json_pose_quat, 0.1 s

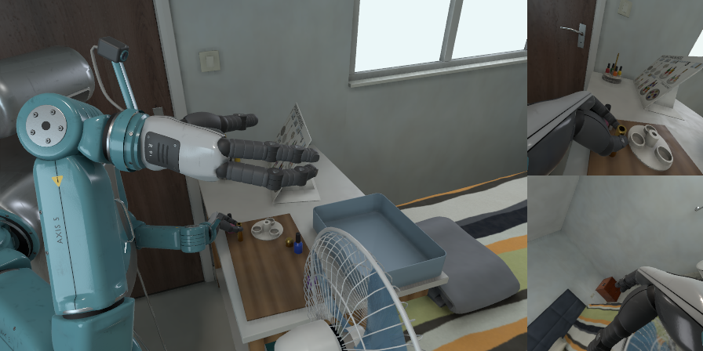R 521 -299 641, 86 48 -18, 48 -87 -6, 96, tips 15 -12 123, 21 106 124, 4 106 125. L 410 289 70, 75 35 -55, 43 -90 0, 5, tips 15 -32 124, 16 -60 125, 6 -43 72. Base. Camera 507 -663 805, 0 87 -50, 100 -3 -5
{"right": {"position": [0.521, -0.299, 0.641], "rotation": [0.182, -0.748, -0.173, -0.614], "gripper": 0.096, "thumb": [0.015, -0.012, 0.123], "index": [0.021, 0.106, 0.124], "middle": [0.004, 0.106, 0.125]}, "left": {"position": [0.410, 0.289, 0.070], "rotation": [0.102, -0.859, -0.193, -0.462], "gripper": 0.005, "thumb": [0.015, -0.032, 0.124], "index": [0.016, -0.060, 0.125], "middle": [0.006, -0.043, 0.072]}, "base": [0.000, 0.000, 0.000]}

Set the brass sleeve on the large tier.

{"right": {"position": [0.520, -0.299, 0.641]}, "left": {"position": [0.410, 0.291, 0.092], "rotation": [0.102, -0.859, -0.193, -0.463], "gripper": 0.000, "thumb": [0.016, -0.042, 0.121], "index": [0.017, -0.050, 0.122], "middle": [0.006, -0.043, 0.069]}}
